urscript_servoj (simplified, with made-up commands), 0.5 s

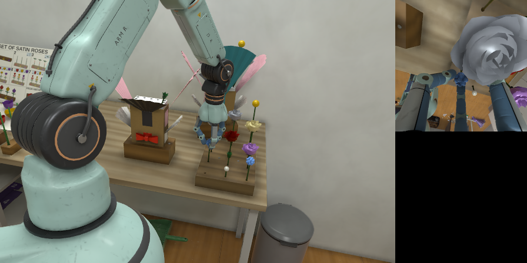R joints 56 33 107 12 36 64, 250 -406 78, 0 0 -100, -64 -77 0, 22, tips 0 -19 146, 17 10 146, -16 9 146. Torso joints 273. Base. Camera -524 -73 570, 83 -31 -47, -31 -95 7
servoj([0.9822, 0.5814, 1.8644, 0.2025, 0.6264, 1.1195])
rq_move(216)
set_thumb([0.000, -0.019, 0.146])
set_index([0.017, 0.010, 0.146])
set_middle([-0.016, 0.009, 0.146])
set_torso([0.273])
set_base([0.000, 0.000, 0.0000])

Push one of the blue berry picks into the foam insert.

servoj([1.0159, 0.4643, 1.8040, 0.1930, 0.8310, 1.1292])
rq_move(242)
set_thumb([0.000, -0.011, 0.142])
set_index([0.005, 0.003, 0.140])
set_middle([-0.003, 0.002, 0.139])
